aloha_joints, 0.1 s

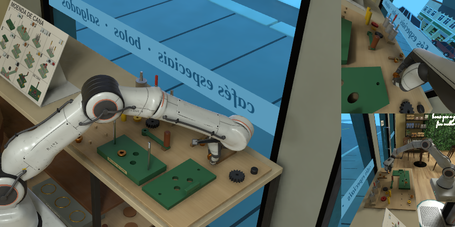R joints 29 43 75 31 77 -127, 722 -166 36, 10 14 -98, 61 77 17, 0, tips 21 50 176, 23 80 177, 9 63 91, -14 58 81, -31 58 73. Torso joints 506. Base. Camera -379 -1063 1176, 58 58 -57, 73 -68 5
[0.509, 0.752, 1.305, 0.542, 1.342, -2.221, 0.00, 0.021, 0.050, 0.176, 0.023, 0.080, 0.177, 0.009, 0.063, 0.091, -0.014, 0.058, 0.081, -0.031, 0.058, 0.073, 0.506, 0.000, 0.000, 0.000]

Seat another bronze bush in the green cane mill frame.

[0.509, 0.749, 1.307, 0.545, 1.339, -2.217, 0.00, 0.022, 0.062, 0.172, 0.025, 0.069, 0.173, 0.009, 0.063, 0.089, -0.014, 0.060, 0.080, -0.031, 0.059, 0.072, 0.506, 0.000, 0.000, 0.000]
